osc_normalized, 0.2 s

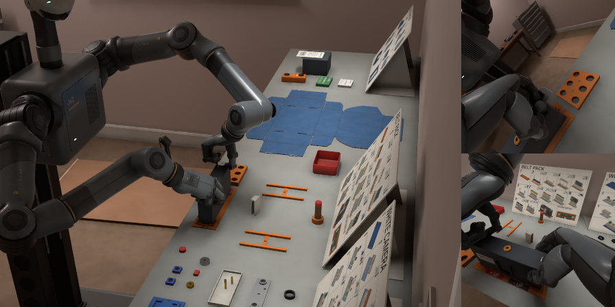R 510 -93 920, 2 51 -86, 100 -2 0, 34, tips 17 20 124, 26 71 125, 6 71 124, -14 43 56. L 509 50 936, 0 -1 -100, 92 -39 1, 18, tips 17 -22 107, 26 -70 109, 6 -44 74, -13 -40 66. Base. Camera 929 -1412 1789, -23 85 -47, 97 24 -3

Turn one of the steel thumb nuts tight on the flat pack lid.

[0.000, 0.000, 0.000, 0.000, 0.000, 0.000, 0.60, 0.000, 0.000, 0.000, 0.000, 0.000, 0.000, 0.000, 0.000, 0.000, 0.000, 0.000, 0.000, 0.006, 0.002, -0.001, 0.000, -0.001, 0.414, 0.61, 0.000, 0.000, 0.000, 0.000, 0.000, 0.000, 0.000, 0.000, 0.000, 0.000, 0.000, 0.000, 0.000, 0.000, 0.000]
